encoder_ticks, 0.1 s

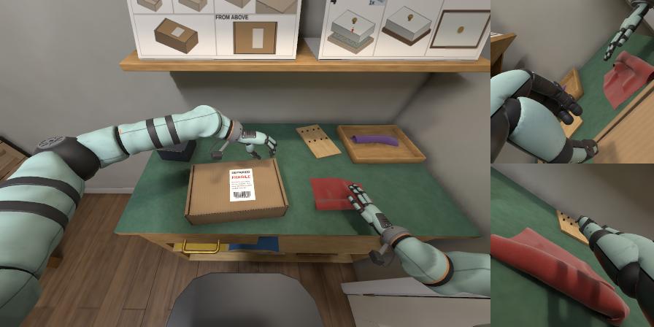R joints 35 101 -89 136 -36 -57 164, 354 -338 23, 40 25 -88, 92 -9 39, 25, tips 46 87 63, 23 121 81, 4 129 85. L joints 79 42 -69 92 126 -40 -33, 495 -62 144, 2 -39 -92, -3 92 -39, 29, tips 12 -19 104, 18 -60 105, 3 -60 105. Torso joints 220. Base. Head 0 43. Camera 154 -1 537, 62 0 -79, 0 -100 0
2447,3194,1039,3597,1638,1398,3911,25,46,87,63,23,121,81,4,129,85,2947,2522,1261,3091,3480,1593,1678,29,12,-19,104,18,-60,105,3,-60,105,220,0,0,2048,2049,2537

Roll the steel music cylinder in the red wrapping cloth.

2336,3136,1103,3549,1556,1344,4003,25,46,87,63,23,121,81,4,129,85,2946,2521,1261,3090,3480,1594,1677,29,13,-19,104,18,-59,105,3,-60,105,221,0,0,2048,2047,2537
